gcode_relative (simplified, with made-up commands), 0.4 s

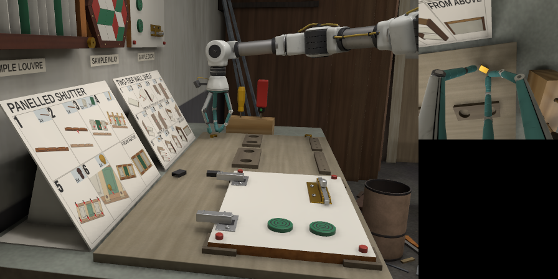R 420 -784 48, 0 0 -100, -92 -39 0, 22, tips 0 -38 199, 6 4 199, -6 3 200. Base. Camera 956 596 360, -33 -91 -23, -94 34 1

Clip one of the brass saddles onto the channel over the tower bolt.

G91 G1 X-0.2 Y-1.9 Z-12.5 A0.0 B0.0 C0.5 S21.3
